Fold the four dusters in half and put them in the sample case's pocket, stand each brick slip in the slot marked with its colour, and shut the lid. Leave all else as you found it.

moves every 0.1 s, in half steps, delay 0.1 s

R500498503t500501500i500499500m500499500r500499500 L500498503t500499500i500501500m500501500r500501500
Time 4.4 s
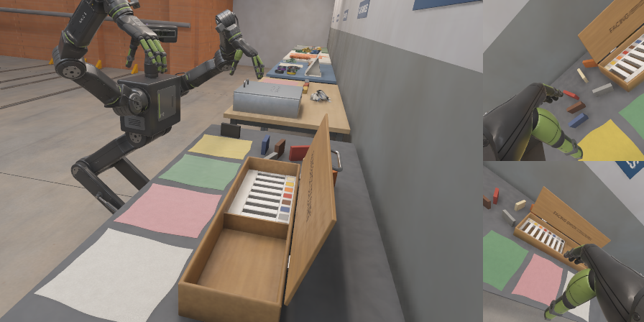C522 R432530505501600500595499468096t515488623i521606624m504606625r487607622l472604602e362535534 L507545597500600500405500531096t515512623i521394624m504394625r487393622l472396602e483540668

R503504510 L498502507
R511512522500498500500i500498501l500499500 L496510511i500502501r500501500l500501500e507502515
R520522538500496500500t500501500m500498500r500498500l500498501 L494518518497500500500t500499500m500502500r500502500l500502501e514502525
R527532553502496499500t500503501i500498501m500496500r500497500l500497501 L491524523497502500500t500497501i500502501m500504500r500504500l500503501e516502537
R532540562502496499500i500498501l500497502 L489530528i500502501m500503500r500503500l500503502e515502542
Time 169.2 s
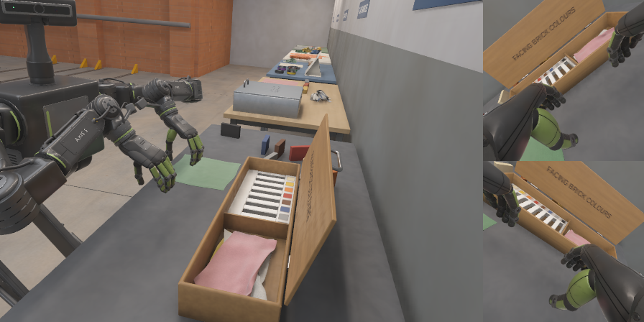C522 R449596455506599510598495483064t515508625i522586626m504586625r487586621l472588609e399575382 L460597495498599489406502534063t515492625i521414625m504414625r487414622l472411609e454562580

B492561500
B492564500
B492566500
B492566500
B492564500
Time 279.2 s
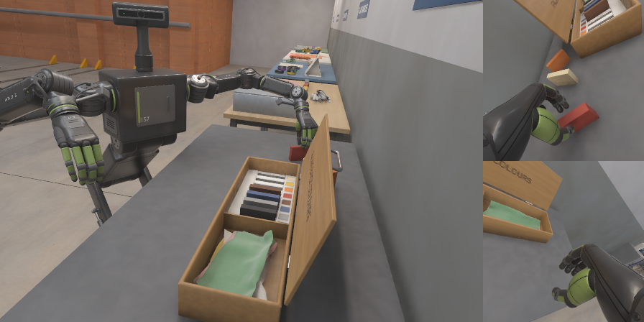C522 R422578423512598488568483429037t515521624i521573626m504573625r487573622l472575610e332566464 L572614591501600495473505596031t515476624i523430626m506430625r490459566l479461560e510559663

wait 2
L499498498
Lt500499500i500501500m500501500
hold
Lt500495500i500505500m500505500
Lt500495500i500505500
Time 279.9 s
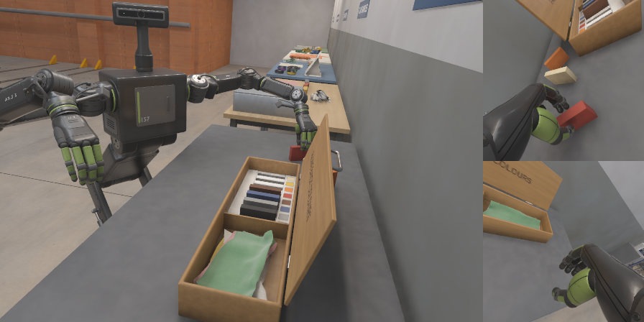C522 R422578422512598488568483429037t515521624i521573626m504573625r487573622l472575610e332566464 L572616591501600495473505596029t515475624i523431626m506431625r490459566l479461560e510560663

Lt500495500i500505500m500505500
Lt500495500i500506500m500505500
Lt500496500i500506500m500505500
Lt500501500i500501500m500505500
Lt500494498i500503499m500502499
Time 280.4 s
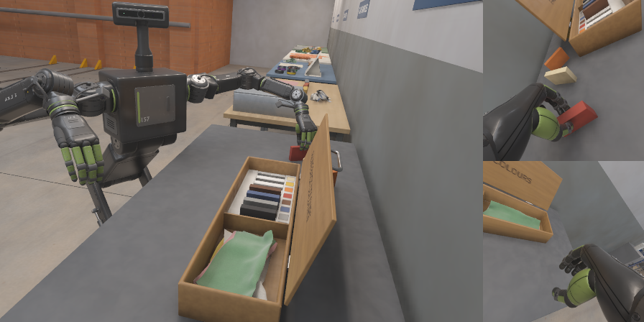C522 R422578422512598488568483429037t515521624i521573626m504573625r487573622l472575610e332566464 L572616591501600495473505596017t515470625i524438626m506438626r490459566l479461560e510560663

Lt501484495i499507497m499505497r500500498l500500498
Lt502474491i498512496m499509496r500500497
Lt503474490i498513495m499511495l500500497
Li498514495r500500497
Lm500512495r500500497l501500498
Ll501499498
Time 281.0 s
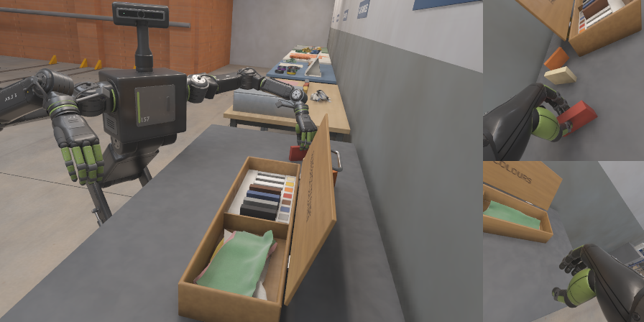C522 R422578422512598488568483429037t515521624i521573626m504573625r487573622l472575610e332566464 L572616591501600495473505596014t515468624i523438625m506438625r490459563l479460557e510560663

Lr499500497l501499498
hold
L498494501r500500497l500500498
L498480501
L499458498r500499497l500500498
L496432495
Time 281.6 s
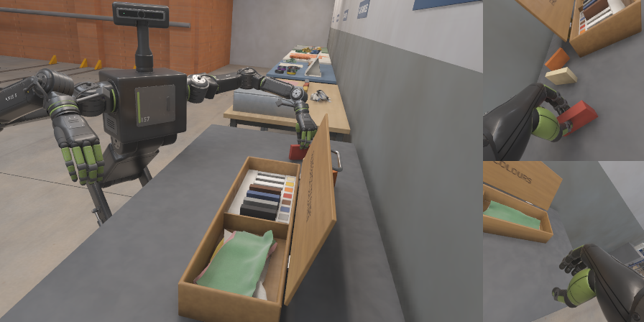C522 R423578423512598488568483429037t515521624i521573626m504573625r487573621l472575610e332566464 L572614591501600495473505596014t516468624i524439625m507438625r490460558l479460553e510559663

L493416492500502500500
L486412483r500499499l500499499
L477420470500506500500
L460432447500510500500
L447444429498514501500r499499499
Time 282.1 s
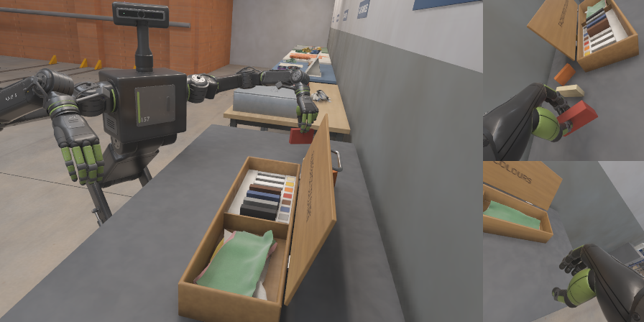C522 R422578423512598487568483429037t515521624i521573626m504573625r487573622l472575610e332566464 L569594587502600495476505597014t515468624i524439625m507438625r490458556l478459551e511559662

L444464419500516500500
L445478418500516500500
L447488417500516500500
L448492415498518501500
L448494412498520501500
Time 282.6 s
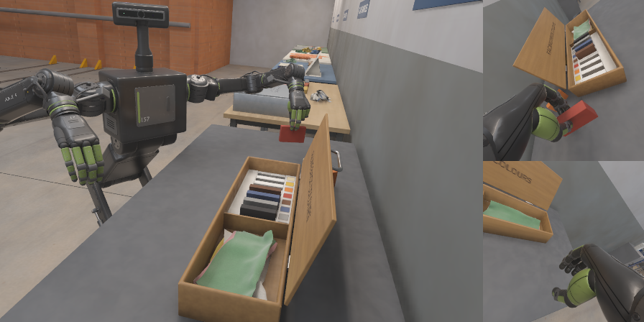C522 R422578422512598488568483429037t515521624i521573626m504573625r487573622l472575610e332566464 L553587563501600495493505600014t516468624i524439625m507438625r490458556l478458551e520565651

L451492413498518501500e540514439
L453494411500518500500
L457496410500516500500
L459498409500516500500
L461498409499514498500
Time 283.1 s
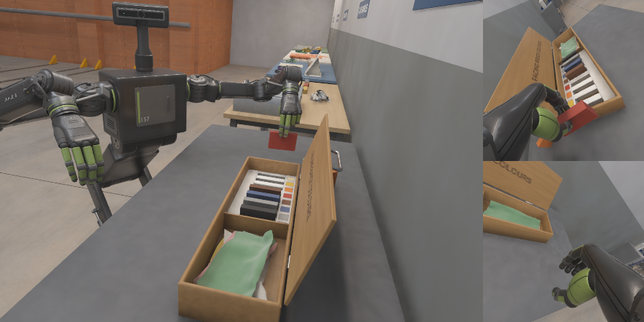C522 R422578422512598488568483429037t515521624i521573626m504573625r487573622l472575610e332566464 L541587539499600495509505600014t516468624i524439625m507438625r490458556l478458551e531569632

L461500409497514500500
L464500409498512501500
L464502409500510500500
L467506410499508498500
L470518413499508498500
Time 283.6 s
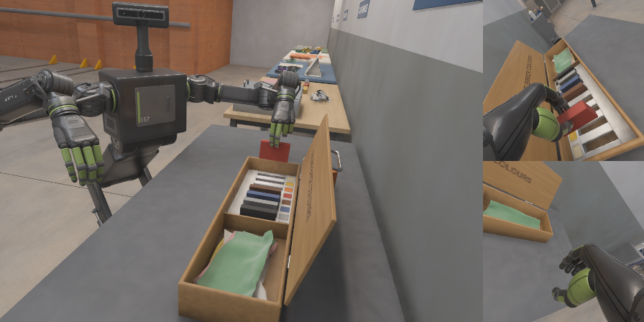C522 R422578422512598488568483429037t515521624i521573626m504573625r487573621l472575610e332566464 L533588517499600495518505598014t516468624i524439625m507438625r490458556l478458551e535571612

L474530417e497508426
L481540432500504500500e494512441
L487542451e493518458
L491542471e495520478
L496532483e497514490
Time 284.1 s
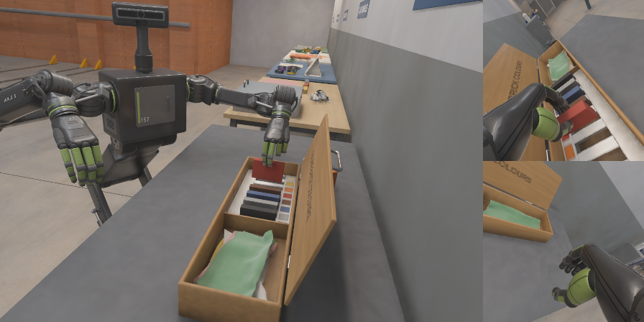C522 R422579422512598488568483429037t515521624i521573626m504573625r487573622l472575610e332566464 L527599497499600496523505597014t516468624i524439625m507438625r490458556l478458551e534575593

L498518494
L500502500
hold
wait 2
L501496504
L501496507
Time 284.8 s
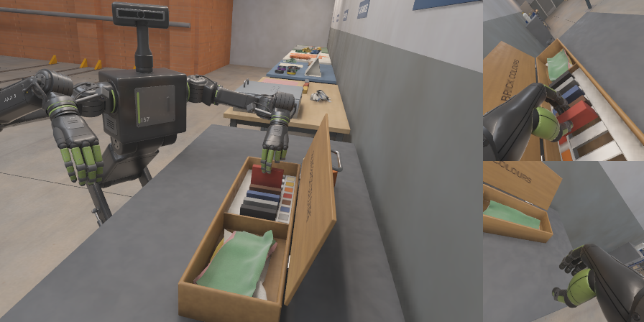C522 R422578422512598488568483429037t515521624i521573626m504573625r487573622l472575610e332566464 L527601496499600495522505597014t516468624i524439625m507438625r490458556l478458551e533576593

hold
hold
L500496503
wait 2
L500500500t503476491m499513494r500499500
L502504499500500497500
L502508499
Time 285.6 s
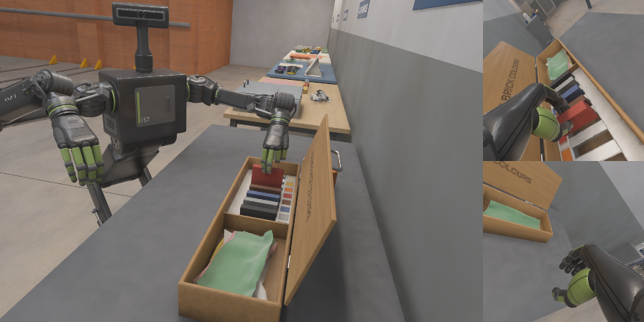C522 R422578422512598488568483429037t515521624i521573626m504573625r487573621l472575610e332566464 L528602496499600495522505597014t516468624i524439625m507438625r490457556l478458551e533576593

L502506499500500497500
L500508500
L500508503
L500508503
L500506503
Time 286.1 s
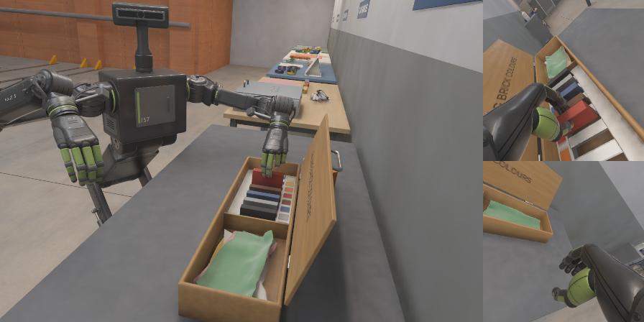C522 R422579422512598488568483429037t515521624i521573626m504573625r487573622l472575610e332566464 L528605496501600496522504597014t516468624i524439625m507439625r490457556l478458551e533577593

L500506503
L500508503
L500508503
L500508503
L500506503
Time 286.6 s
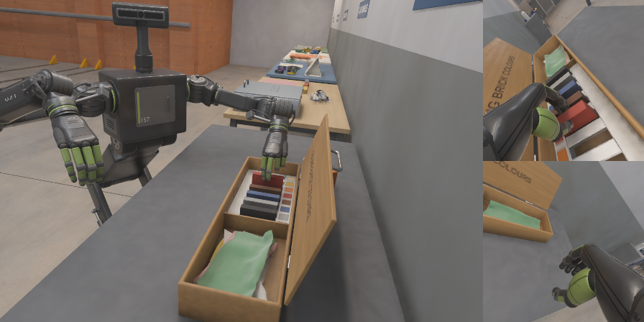C522 R422579422512598488568483429037t515521624i521573626m504573625r487573622l472575610e332566464 L528607496501600496522504597014t516468624i524439625m507439625r490457556l478458551e533579593

L500508503
L500508503
L500508503
L500506503
L500506503
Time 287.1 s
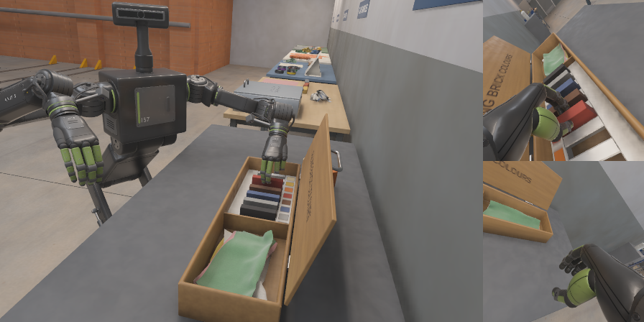C522 R422579422512598488568483429037t515521624i521573626m504573625r487573622l472575610e332566464 L528611496501600496522504597014t516468624i524439625m507439625r490457556l478458551e533580594

L500508503
L500508503
L500508503
L500506503
L500506503
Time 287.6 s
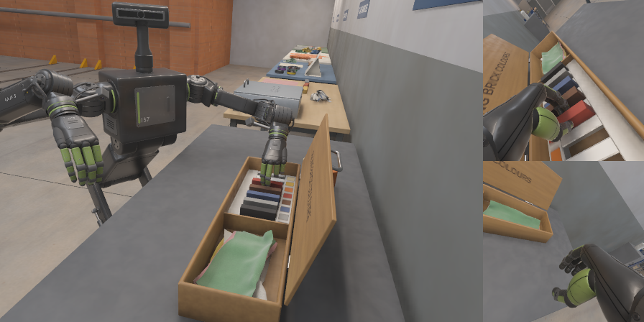C522 R422578422512598488568483429037t515521624i521573626m504573625r487573622l472575610e332566464 L528613496501600496522504597014t516468624i524439625m507439625r490457556l478458551e533582594

hold
L500496503
hold
hold
hold
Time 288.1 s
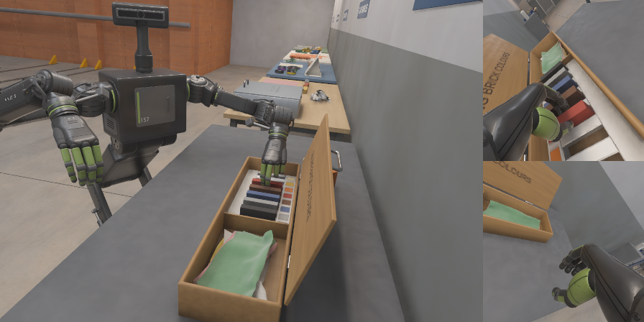C522 R422579422512598488568483429037t515521624i521573626m504573625r487573621l472575610e332566464 L528613496501600496522504597014t516468624i524439625m507439625r490457556l478458551e532582594

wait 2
L500498500t502479493i498511496m499510495
Lt501491498i499505499m499504498
L500498503t500501500i500499500m500499500
Lt500502500i500497500m500497500
Lt500503500i500497500m501497500
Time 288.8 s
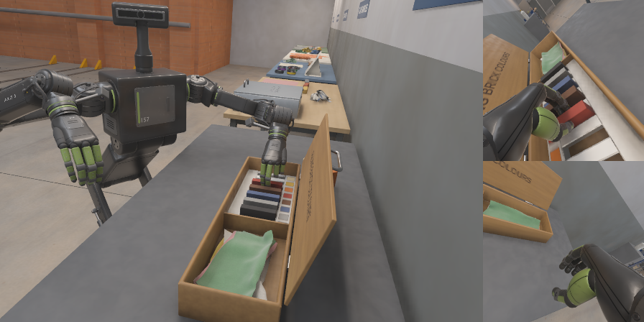C522 R422578422512598488568483429037t515521624i521573626m504573625r487573622l472575610e332566464 L528613496501600496523504597017t516470625i524437626m507438625r490457556l478458551e532582594

hold
Lm500498500
L500500503i500499500
L501500504m500497501
L501498504m500497501
L500494503t500501500i500499500m500496501
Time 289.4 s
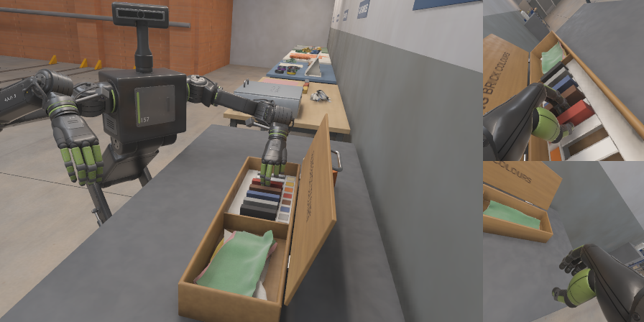C522 R422578422512598488568483429037t515521624i521573626m504573625r487573622l472575610e332566464 L528613496501600495522504597022t516472625i524435626m507436625r490457556l478458551e532582595

L500488503m500497500
L500478503t500503500i500498500m500496500r500501501l500500501
L500468503t500502500m500498500r500502504l500500503
L500460503m499500500r500501503l500501503
L498468501r500501506l501502505
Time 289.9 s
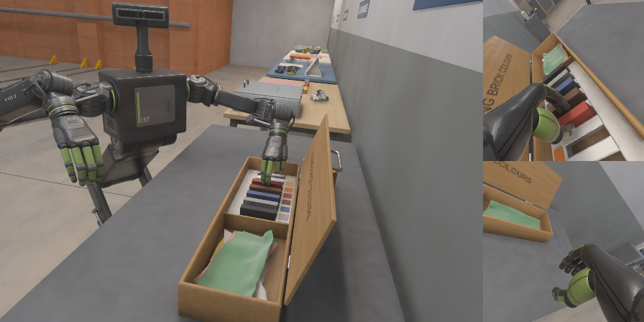C522 R422579422512598488568483429037t515521624i521573626m504573625r487573621l472575610e332566464 L528610497501600496522504597027t516474625i524433626m507431625r490458557l478459552e533580594

hold
Lt499500500r500500503l500500503
L501498504r500500502l500500502
L501496504t499502500i500498500m500498500r500500502l500500502
L501480510t500502500r500500502
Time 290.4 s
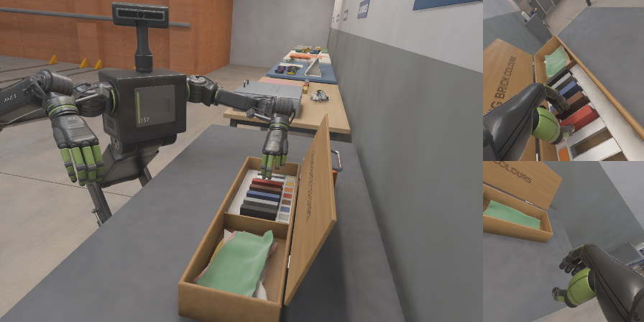C522 R422579422512598488568483429037t515521624i521573626m504573625r487573622l472575610e332566464 L528606496501600496522504597027t515474625i524432626m506432625r490459563l478460557e533579594

L503460519501500502500t500503500i500497500m500497500r500500502
L512452545
L519456574503502503500r500501501l501501501
L525470590504504502500
L527484590
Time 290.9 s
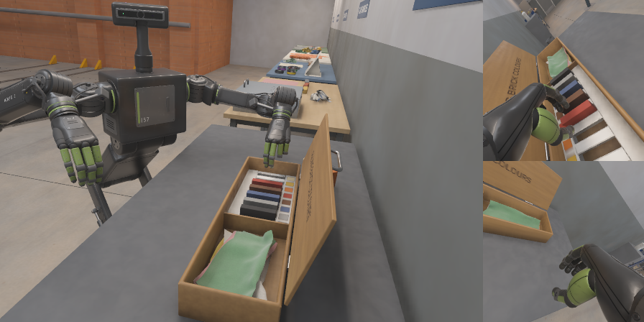C522 R422579422512598488568483429037t515521624i521573626m504573625r487573621l472575610e332566464 L530597505500600497523503597034t515477625i524429626m506429625r490459566l478461559e534575600

L530494587504504499500
L532496586504504499500e495490571
L533498585506504500500e492486570
L533498585506504500500
L534498582504504499500
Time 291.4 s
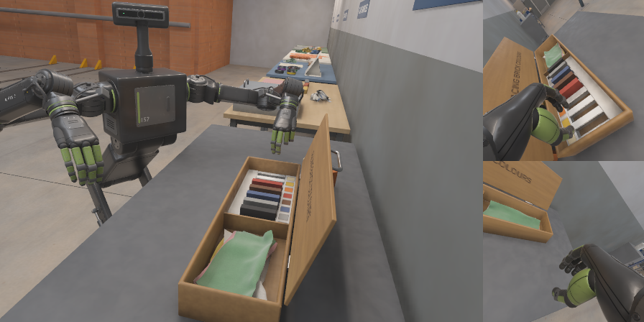C522 R422578422512598488568483429037t515521624i521573626m504573625r487573622l472575610e332566464 L538595529500600500526500597034t515477625i524429626m506429625r490460566l479461560e533573619

L534498579504504499500
L539500572504504499500
L550500565504506499500
L567500553504506499500
L581502541504506499500
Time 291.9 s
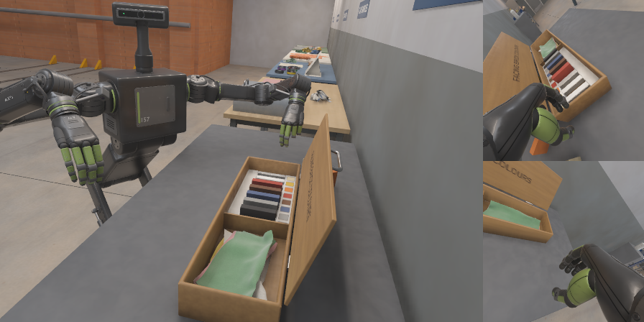C522 R422578422512598488568483429037t515521624i521573626m504573625r487573621l472575610e332566464 L549595548501600504530496595034t515477625i524429626m506429625r490460566l479461560e530571632

L583504526504506499500
L581504512506506498500
L574504500
L566504494503504497500
L552504492
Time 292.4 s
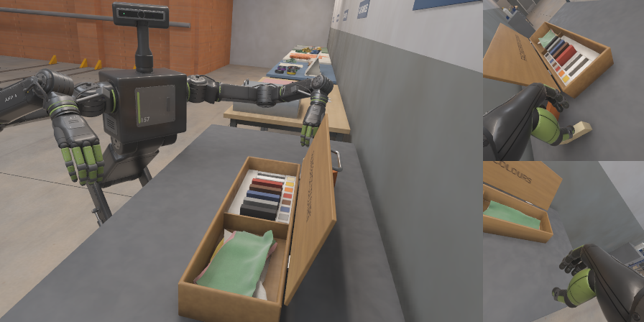C522 R423578422512598488568483429037t515521624i521573626m504573625r487573622l472575610e332566464 L571596554502600507535493593034t515477625i524429626m506429625r490460566l479461560e533571622

L536502493
L519500494502500499500
L506498498
hold
hold
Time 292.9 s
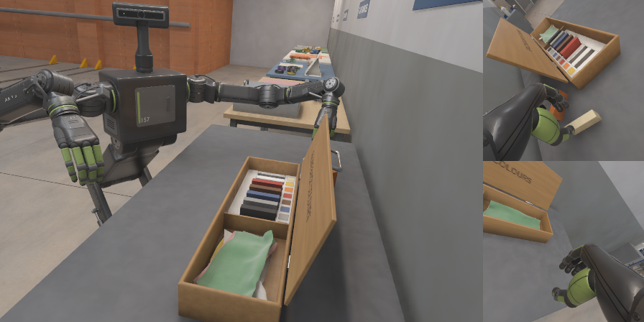C522 R423578422512598488568483429037t515521624i521573626m504573625r487573621l472575610e332566464 L580597553502600508536492593034t515477625i524429626m506429625r490460566l479461560e535569612

hold
hold
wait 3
L500508500
L501520502
L504530502502500499500
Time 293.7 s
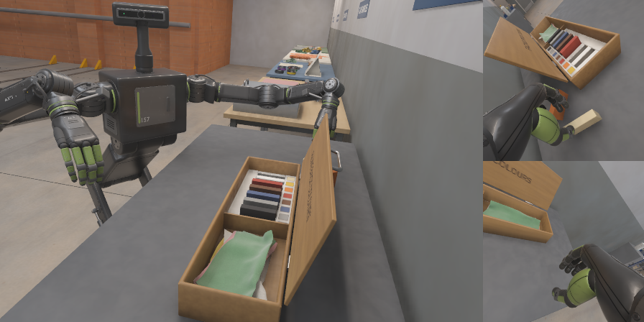C522 R422578422512598488568483429037t515521624i521573626m504573625r487573622l472575610e332566464 L580599552503600508536492593034t515477625i524429626m506429625r490460566l479461560e535569613

L504538502500502497500
L501544502e500516506
L501546502t500499500i500501500m500501500e498514507
L501544502e497516505
L498538501e498516504
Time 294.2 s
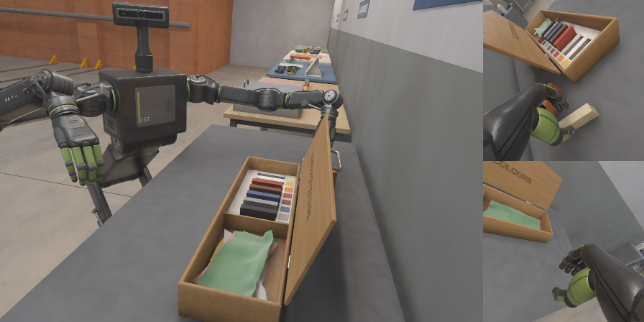C522 R423578422512598488568483429037t515521624i521573626m504573625r487573622l472575610e332566464 L581610552504600508537491592033t515477625i524429626m506429625r490460566l479461560e534573614

L498528501m500501500e498510504
L498518501
L498508501
hold
hold
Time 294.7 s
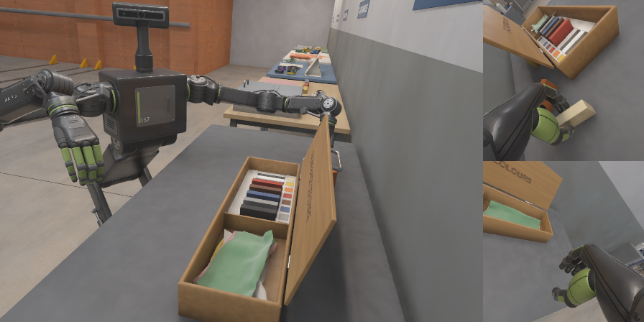C522 R422578422512598488568483429037t515521624i521573626m504573625r487573622l472575610e332566464 L581616553504600508537491593031t515476625i524430626m506431625r490460566l479461560e534576615

L498498501t500499500i500501500m500501500
hold
Lt500495500i500506500m500505500
Lt500495500i500506500m500505500
Lt500495500i500506500m500505500
Lt500495500i500507500m500505500
Lt500495500i500506500m500505500
Lt500500499i500502499m500505500
